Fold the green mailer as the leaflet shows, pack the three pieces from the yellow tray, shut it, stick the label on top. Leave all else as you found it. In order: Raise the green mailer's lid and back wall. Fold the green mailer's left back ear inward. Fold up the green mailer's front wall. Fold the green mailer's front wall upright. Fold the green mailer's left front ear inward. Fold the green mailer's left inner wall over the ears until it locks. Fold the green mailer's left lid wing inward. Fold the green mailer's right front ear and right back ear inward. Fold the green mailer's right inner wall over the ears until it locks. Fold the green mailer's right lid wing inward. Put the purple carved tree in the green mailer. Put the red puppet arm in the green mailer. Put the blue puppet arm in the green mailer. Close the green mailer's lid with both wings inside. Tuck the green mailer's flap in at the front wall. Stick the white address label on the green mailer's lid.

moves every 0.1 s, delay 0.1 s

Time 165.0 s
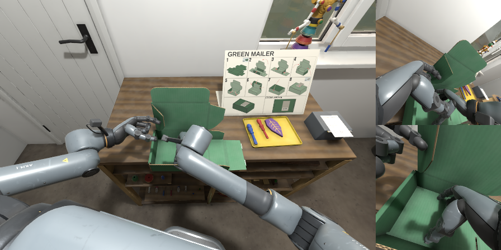C552 R489648335466593483513522597063t517493623i529601624m506544575r487541566e571613260 L469619337596526492499474403042t517495624i527416625m506456575r487460567e373559257 E515552

Ri501506498 L470505492
Ri501505499 L470505497i500497500
L476503501
Ri501504499 L485502503
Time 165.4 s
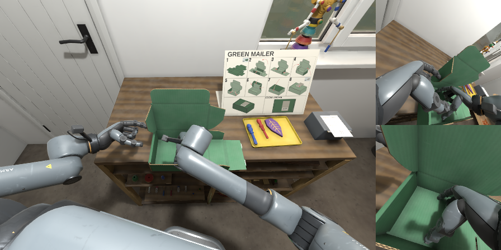C552 R489648335466593483513522597063t517493623i529601625m506544575r487541566e571613260 L457620335596526492499474403044t517495624i527413625m506456575r487460567e373548256 E515552

L493502503
hold
Ri501504499
hold
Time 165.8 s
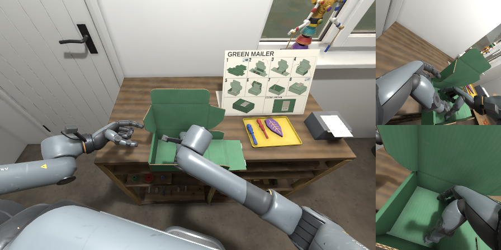C552 R489648335466593483513522597063t517493623i529601625m506544575r487541566e571613260 L455620335596526492499474403044t517495624i527413625m506456575r487460567e373547257 E515552

Ri501503499
hold
L500502504
L500502505
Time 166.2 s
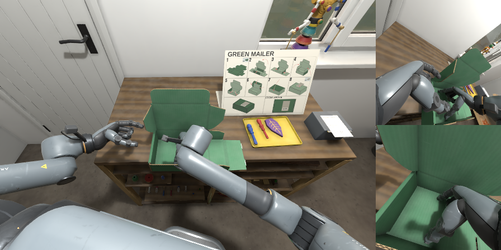C552 R489648335466593483513522597063t517493623i528600625m506544575r487541566e571613260 L455620335596526492499474403044t517495624i527413625m506456575r487460567e373547257 E515552

Ri501503498 L500502504
Ri501503497
hold
Lt500501500
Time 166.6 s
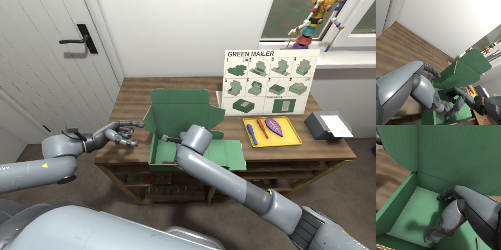C552 R489648335466593483513522597063t517493623i529601625m506544575r487541566e571613260 L455620335596526492499474403044t517495624i527413625m506456575r487460567e373547257 E515552

R503510500498501499500 L500503501500500501500t500496500i499506500
R505504500504501500500 L501506498501501502500t500490500i499509500
R506496500509501502500i500501500 L503507496501501503500t500494500i499506500m500500499
R505486501513500503500i500500501 L503506495501501504500t500503500i500500499m500501500
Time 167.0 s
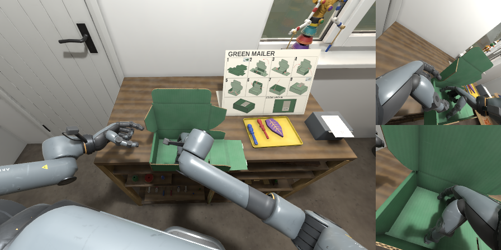C552 R491648334465593492514514598064t517493623i529603622m506544575r487541566e574614255 L455622333596528491499475403034t517488624i527420625m506456575r487460567e373548255 E515552

R508477498512499501500i500498502 L504507493502501505500t500501500i500502500m500500501
R513471496507500497500i500497502e514494498 L504509491502501506500t500499500m500500501
R520468494502500494500e516491503 L505510490502502506500
R527467493500500493500e518490503 L506511491502502507500t500497500
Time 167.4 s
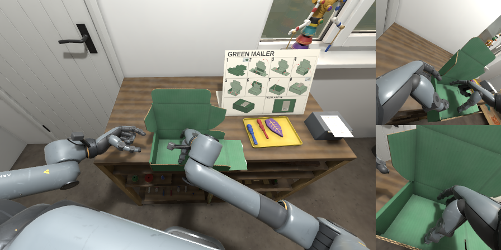C552 R495638334467594503513501599063t517493623i529601624m506544575r487541566e578613253 L457626330593535491499477403034t517489624i526422625m506456575r487460567e373550253 E515552

R535477489500500494500 L510509494502502507500t500496499i499505499m500500499
R543490484500500495500 L513507497502501506500t501482497i498518496m500500497r500500498
R546499481499500496500 L515506499503501505500t500498500i500499500m500500499r500500501
R546501480499499497500 L515505499503501505500m500500501r500500501
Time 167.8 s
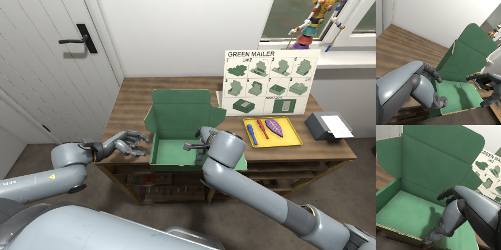C552 R512630328475597503513500599062t517493623i528600625m506544575r487541566e589610249 L461630328589544490498481402018t517479623i525433623m506456573r487460566e373556250 E515552

R543501482500499498500e533486468 L513505500501501505500r500500501
R538501484500500498500e529484471 L510504500501501504500
R531501487 L508503500501500503500
R522500491500500498500 L508503499501500503500t500501500i500499500
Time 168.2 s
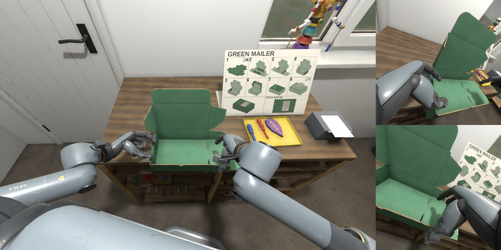C552 R529630320478597503513500599062t517493623i528600625m506544575r487541566e602604235 L466632328586550490498483401029t517485624i526423625m506456575r487460567e374563247 E515552

R513500495 L510503499503502506500
R505501498 L512502500505503509500
L515501500507504512500
L517501500508504515500
